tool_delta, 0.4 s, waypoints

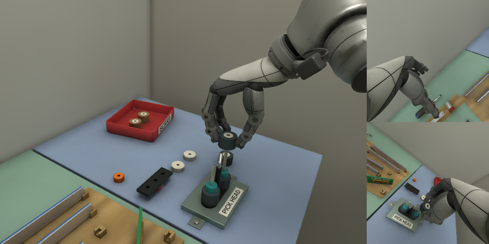R 92 246 409, 0 100 0, -85 0 53, 24, tips 15 32 134, 25 73 135, 6 72 135, -11 67 131. L -327 119 156, 0 100 0, 74 0 -68, 104, tips 9 10 133, 25 -112 135, 6 -113 135, -11 -113 131. Base. Camera 1220, 3 48 88, 100 -5 0

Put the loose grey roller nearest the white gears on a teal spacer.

R499499511500500500485t500510498i499494498m501497498 L500500500 B500500500
